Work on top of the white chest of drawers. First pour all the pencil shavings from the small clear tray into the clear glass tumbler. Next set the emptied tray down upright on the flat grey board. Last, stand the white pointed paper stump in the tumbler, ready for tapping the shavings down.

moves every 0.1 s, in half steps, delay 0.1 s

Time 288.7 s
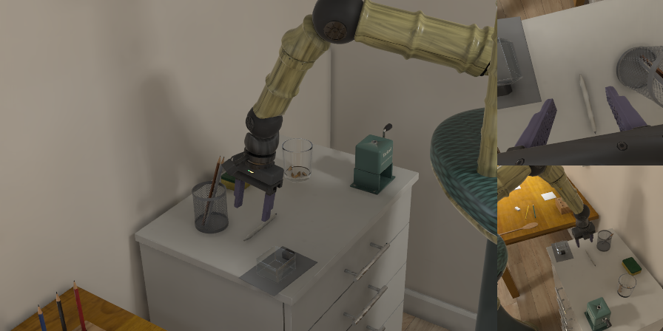C529 R492730604485599503420486559067e539607575

R494520513
hold
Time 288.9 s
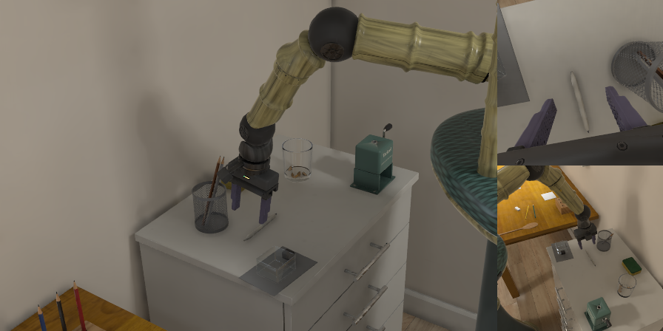C529 R491733607488599509420485558067e536613570

hold
R501500498500498500497
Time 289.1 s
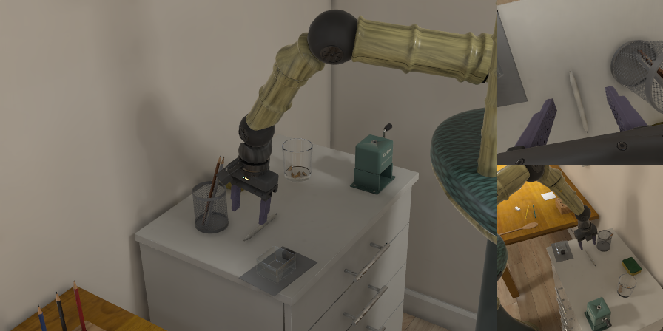C529 R491733607488599509420485558067e536615570

hold
hold
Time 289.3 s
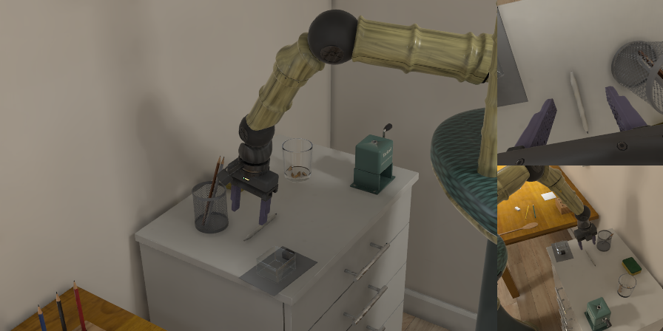C529 R491733607488599509420485557064e536615570

hold
hold
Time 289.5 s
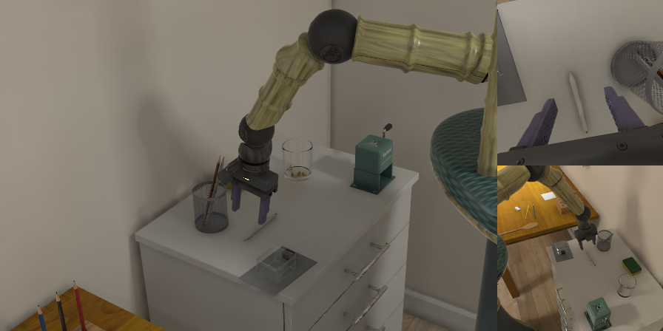C529 R491733607487599509419485557064e536615570

R502500497
R503500499
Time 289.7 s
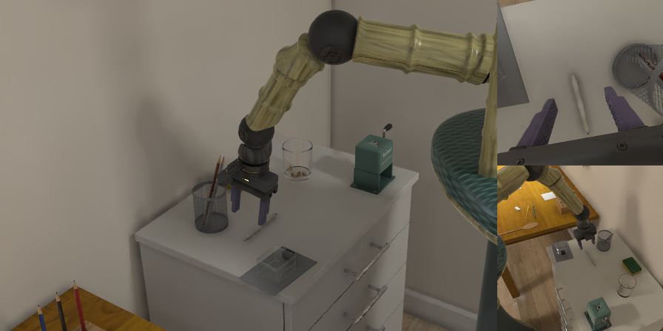C529 R490733606487599509419485557064e536615569

R503500502
hold
